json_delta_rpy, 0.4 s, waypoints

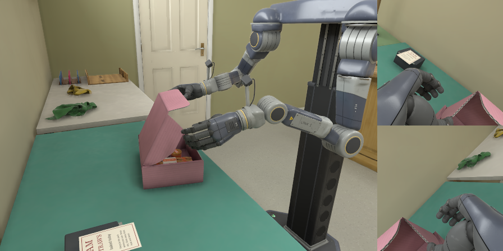R 496 -248 205, 84 42 -34, 45 -89 0, 46, tips 15 17 124, 21 77 125, 4 78 126, -12 78 122, -28 80 109. L 573 74 204, 56 -76 -35, -81 -59 0, 45, tips 15 -17 124, 21 -78 125, 4 -77 125, -12 -78 122, -27 -80 109. Base. Camera 891 715 485, -41 -84 -35, -90 44 0

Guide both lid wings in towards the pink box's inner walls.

{"right": {"position": {"x": 15.5, "y": 9.1, "z": -5.0}, "rotation": {"roll": 0.1, "pitch": 0.3, "yaw": 0.0}, "grip": 0.37, "thumb": {"thumb_x": 0.0, "thumb_y": 6.0, "thumb_z": 0.0}, "index": {"index_x": 0.0, "index_y": -4.0, "index_z": 0.0}, "middle": {"middle_x": 0.0, "middle_y": -5.0, "middle_z": 0.0}, "ring": {"ring_x": 0.0, "ring_y": -5.0, "ring_z": 0.0}, "little": {"little_x": 0.0, "little_y": -4.0, "little_z": 0.0}}, "left": {"position": {"x": 9.1, "y": -15.5, "z": -5.0}, "rotation": {"roll": 0.1, "pitch": 0.0, "yaw": 0.0}, "grip": 0.39, "thumb": {"thumb_x": 0.0, "thumb_y": -4.0, "thumb_z": 0.0}, "index": {"index_x": 0.0, "index_y": 4.0, "index_z": 0.0}, "middle": {"middle_x": 0.0, "middle_y": 4.0, "middle_z": 0.0}, "ring": {"ring_x": 0.0, "ring_y": 5.0, "ring_z": 0.0}, "little": {"little_x": 0.0, "little_y": 5.0, "little_z": 0.0}}, "base": {"forward": 0.1, "left": 0.0, "turn_left": 0.0}}
